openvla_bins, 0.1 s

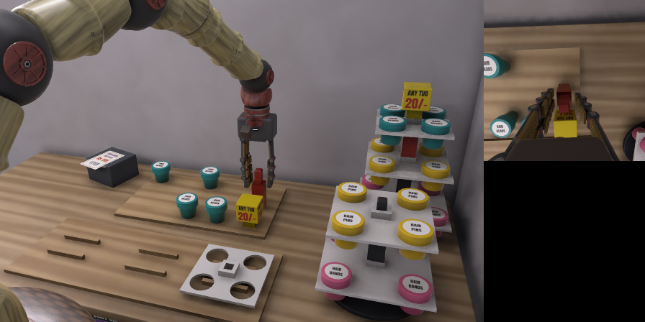R 46 47 1103, 4 90 43, 95 9 -29, 46. Base. Camera 618, -4 -90 -43

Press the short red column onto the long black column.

128 131 130 128 129 129 88 128 128 128
